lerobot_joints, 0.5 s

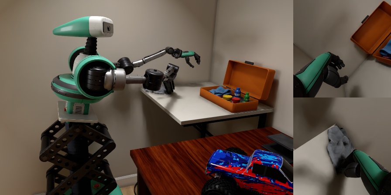R joints 93 -2 -82 50 96 -53 -49, 614 171 15, 25 4 -97, 0 100 4, 0, tips 12 43 125, 21 47 124, 3 49 127, -13 47 122, -27 49 110. L joints 85 19 -33 47 43 -39 -12, 846 228 187, 59 -1 -81, -77 28 -57, 30, tips 15 -24 124, 21 -69 125, 4 -70 125, -13 -69 122, -27 -72 109. Torso joints 189. Base. Camera -102 -1298 498, 33 89 -31, 94 -35 1
{"right_j1.pos": 92.8, "right_j2.pos": -2.5, "right_j3.pos": -82.0, "right_j4.pos": 49.7, "right_j5.pos": 95.6, "right_j6.pos": -52.9, "right_j7.pos": -48.9, "right_grip.pos": 0, "right_thumb_x.pos": 11.7, "right_thumb_y.pos": 42.7, "right_thumb_z.pos": 125.0, "right_index_x.pos": 20.9, "right_index_y.pos": 46.7, "right_index_z.pos": 124.4, "right_middle_x.pos": 3.2, "right_middle_y.pos": 49.1, "right_middle_z.pos": 126.8, "right_ring_x.pos": -13.0, "right_ring_y.pos": 47.3, "right_ring_z.pos": 122.1, "right_little_x.pos": -27.1, "right_little_y.pos": 49.2, "right_little_z.pos": 109.6, "left_j1.pos": 85.0, "left_j2.pos": 19.5, "left_j3.pos": -33.1, "left_j4.pos": 46.6, "left_j5.pos": 42.7, "left_j6.pos": -39.3, "left_j7.pos": -12.0, "left_grip.pos": 32, "left_thumb_x.pos": 15.0, "left_thumb_y.pos": -24.0, "left_thumb_z.pos": 124.3, "left_index_x.pos": 21.1, "left_index_y.pos": -69.3, "left_index_z.pos": 125.1, "left_middle_x.pos": 4.2, "left_middle_y.pos": -69.5, "left_middle_z.pos": 125.4, "left_ring_x.pos": -12.8, "left_ring_y.pos": -69.4, "left_ring_z.pos": 121.8, "left_little_x.pos": -27.3, "left_little_y.pos": -71.5, "left_little_z.pos": 109.0, "t1.pos": 189.4, "forward.pos": 0.0, "left.pos": 0.0, "turn_left.pos": 0.0}

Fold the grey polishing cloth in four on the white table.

{"right_j1.pos": 91.6, "right_j2.pos": 4.4, "right_j3.pos": -81.1, "right_j4.pos": 56.3, "right_j5.pos": 95.1, "right_j6.pos": -53.8, "right_j7.pos": -49.2, "right_grip.pos": 1, "right_thumb_x.pos": 15.4, "right_thumb_y.pos": 54.5, "right_thumb_z.pos": 121.2, "right_index_x.pos": 20.5, "right_index_y.pos": 41.9, "right_index_z.pos": 122.5, "right_middle_x.pos": 4.5, "right_middle_y.pos": 44.4, "right_middle_z.pos": 124.4, "right_ring_x.pos": -13.0, "right_ring_y.pos": 47.2, "right_ring_z.pos": 122.1, "right_little_x.pos": -27.5, "right_little_y.pos": 49.6, "right_little_z.pos": 109.6, "left_j1.pos": 85.2, "left_j2.pos": 19.3, "left_j3.pos": -33.2, "left_j4.pos": 46.2, "left_j5.pos": 42.7, "left_j6.pos": -39.2, "left_j7.pos": -12.1, "left_grip.pos": 31, "left_thumb_x.pos": 14.7, "left_thumb_y.pos": -23.7, "left_thumb_z.pos": 124.5, "left_index_x.pos": 21.1, "left_index_y.pos": -69.3, "left_index_z.pos": 125.6, "left_middle_x.pos": 4.3, "left_middle_y.pos": -69.7, "left_middle_z.pos": 125.4, "left_ring_x.pos": -12.8, "left_ring_y.pos": -70.1, "left_ring_z.pos": 122.0, "left_little_x.pos": -27.3, "left_little_y.pos": -71.6, "left_little_z.pos": 109.0, "t1.pos": 189.2, "forward.pos": -0.1, "left.pos": 0.0, "turn_left.pos": 0.0}
